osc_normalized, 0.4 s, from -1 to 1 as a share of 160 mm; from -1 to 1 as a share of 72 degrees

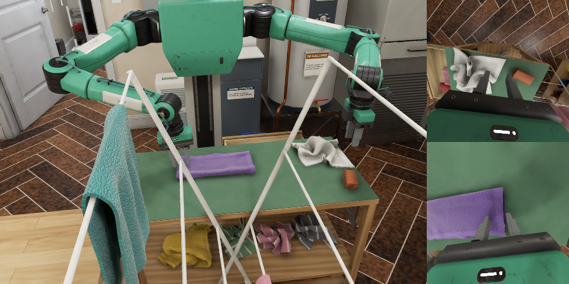R 539 -118 869, 0 11 -99, -1 -99 -11, 36. L 605 437 946, -5 0 -100, 100 -2 -5, 38. Base. Camera 1498 -81 1531, -85 7 -53, 10 99 -4

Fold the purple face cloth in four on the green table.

[0.001, 0.001, -0.067, 0.000, 0.000, 0.000, 0.34, 0.000, 0.000, 0.000, 0.000, 0.000, 0.000, 0.32, 0.000, 0.000, 0.000]
